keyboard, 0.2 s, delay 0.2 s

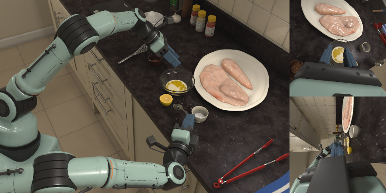R 145 703 607, 35 5 94, 15 98 -10, 1. L 118 692 898, 69 71 -12, 1 -17 -98, 39. Camera 1722, 0 70 71, 100 0 0

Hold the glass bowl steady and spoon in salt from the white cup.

R> x1
